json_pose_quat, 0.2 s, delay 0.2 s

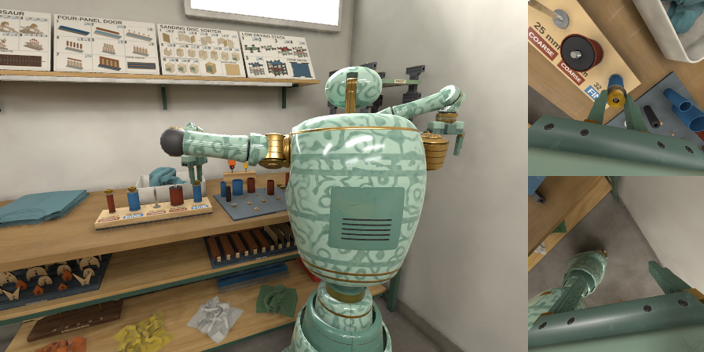R 319 -419 267, 0 0 -100, 0 -100 0, 110. L 336 596 134, 0 0 -100, 88 -48 0, 30. Base. Camera -737 209 445, 96 7 -26, 7 -100 -1
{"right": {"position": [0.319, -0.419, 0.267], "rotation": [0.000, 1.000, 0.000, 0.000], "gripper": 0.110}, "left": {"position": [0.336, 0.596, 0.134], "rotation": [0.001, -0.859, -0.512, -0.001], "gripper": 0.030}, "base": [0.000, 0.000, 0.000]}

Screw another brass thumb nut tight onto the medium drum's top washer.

{"left": {"position": [0.336, 0.596, 0.135], "rotation": [0.001, -0.950, -0.311, -0.001], "gripper": 0.000}}
